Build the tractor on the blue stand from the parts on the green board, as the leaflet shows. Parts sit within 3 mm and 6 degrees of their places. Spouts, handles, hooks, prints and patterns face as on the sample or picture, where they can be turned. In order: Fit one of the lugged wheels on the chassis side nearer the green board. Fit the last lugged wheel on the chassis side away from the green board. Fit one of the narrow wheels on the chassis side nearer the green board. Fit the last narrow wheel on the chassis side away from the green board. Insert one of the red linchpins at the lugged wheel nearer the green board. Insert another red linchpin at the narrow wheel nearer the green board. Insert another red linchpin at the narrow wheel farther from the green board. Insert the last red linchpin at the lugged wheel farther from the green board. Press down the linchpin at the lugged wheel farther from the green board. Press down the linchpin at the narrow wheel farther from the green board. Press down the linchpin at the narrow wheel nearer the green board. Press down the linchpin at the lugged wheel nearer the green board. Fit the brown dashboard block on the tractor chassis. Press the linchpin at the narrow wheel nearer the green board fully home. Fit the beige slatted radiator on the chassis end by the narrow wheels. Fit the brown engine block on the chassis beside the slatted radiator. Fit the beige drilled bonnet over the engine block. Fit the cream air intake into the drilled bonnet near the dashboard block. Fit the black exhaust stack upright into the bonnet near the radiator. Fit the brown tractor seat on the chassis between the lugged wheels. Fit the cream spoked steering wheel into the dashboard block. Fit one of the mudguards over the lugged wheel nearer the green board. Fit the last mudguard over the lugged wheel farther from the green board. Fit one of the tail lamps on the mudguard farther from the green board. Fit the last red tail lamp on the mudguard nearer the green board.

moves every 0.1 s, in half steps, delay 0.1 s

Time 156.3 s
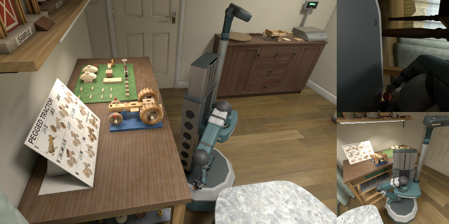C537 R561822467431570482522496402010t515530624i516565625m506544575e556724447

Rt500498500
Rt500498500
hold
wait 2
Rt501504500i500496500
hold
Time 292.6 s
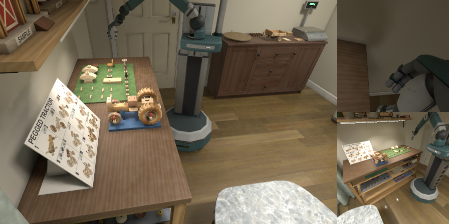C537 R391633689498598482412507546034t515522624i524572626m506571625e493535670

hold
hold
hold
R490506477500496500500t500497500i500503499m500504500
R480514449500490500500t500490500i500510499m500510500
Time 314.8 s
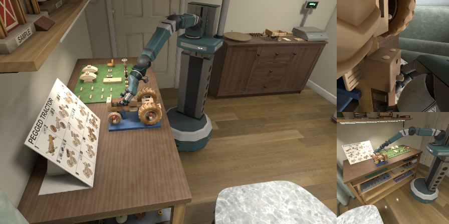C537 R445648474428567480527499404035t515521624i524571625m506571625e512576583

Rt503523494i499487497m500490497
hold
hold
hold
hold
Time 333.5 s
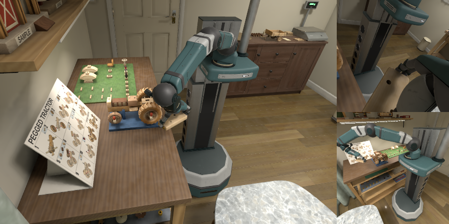C537 R511634418484597518574500567096t516478617i522614619m505614622e544562462

B515500500
B507500500
R499498502 B501500497
B499500491
B500500482
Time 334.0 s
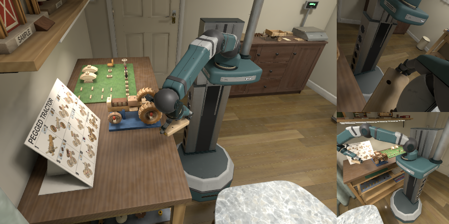C537 R512634412484597518574500567096t516478617i522614619m505614622e545563455

B500500474
R497500501500502500500 B500500467
B500500460
B500500453
B500500447
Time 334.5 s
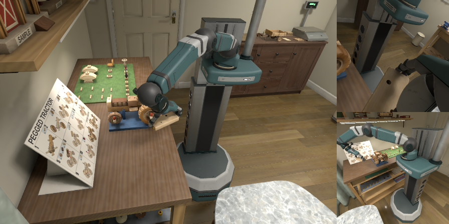C537 R499634420486597520581500559096t516478617i522614619m505614622e537563460

B500500442
B500500436
R499500502i499482505m500489502 B500500431
B500500426
B500500423
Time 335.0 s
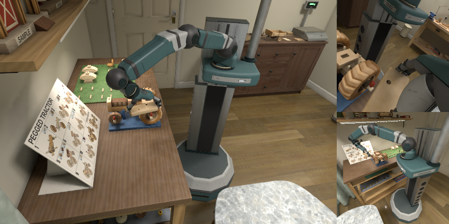C537 R475634441491597522592500539096t516478617i522614619m505614622e520563472

B500500419
B500500416
B500500414
B500500414
R500498500 B500500413
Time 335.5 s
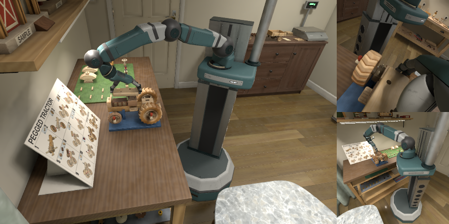C537 R451634478498597524599500511096t516477617i521614619m504614622e503562494

B500500414
B500500414
B500500416
B500500418
B500500422
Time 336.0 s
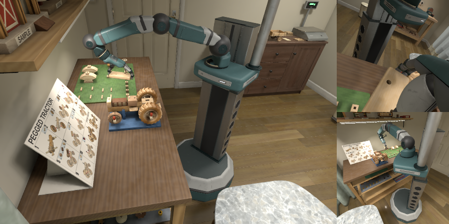C537 R438634522505597524598500479096t516477617i521614619m504614622e493563521

B500500425
B500500429
B500500434
B500500439
B500500445
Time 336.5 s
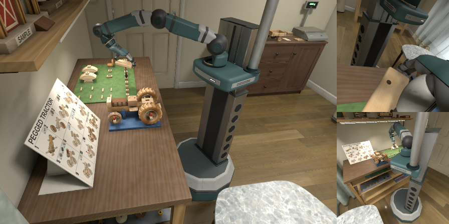C537 R438634562511597521589500454096t516477617i521614619m504614622e491563546

R499500497 B500500451
B500500458
B500500465
R501498498500500500500 B500500473
B500500480
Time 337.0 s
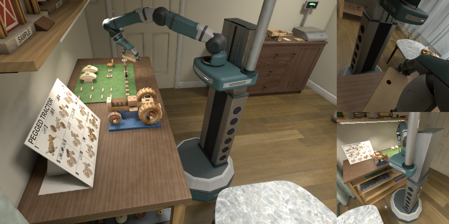C537 R444634587515597519579500439096t516477617i521614619m504614622e493563562

R499500497 B500500487
R497500496 B501500494
B509500499
B522500501
B530500501
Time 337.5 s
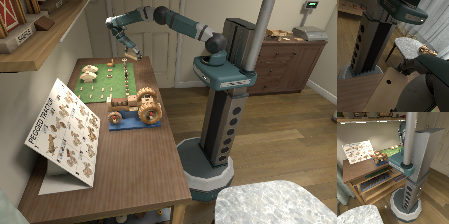C537 R446633592515597518577500436096t516477617i521614619m504614622e493563565

B526500501
hold
R508496502
hold
hold
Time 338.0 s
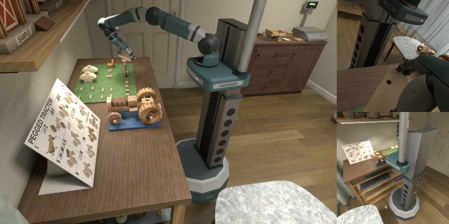C537 R436634588516597519577500436096t516477617i521614619m504614622e484563562

hold
Ri499481506m501489502
hold
hold
R498500495
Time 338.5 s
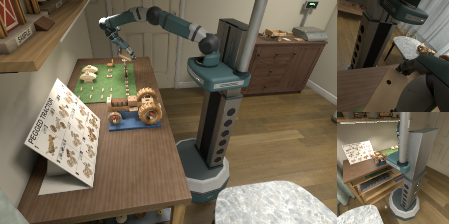C537 R436634588515597519577500436096t516477617i521614619m505614622e484563562

R495500475500496500500
R490498450500490500500
R485498422500484500500
R482498405500480500500
R482500396500478500500
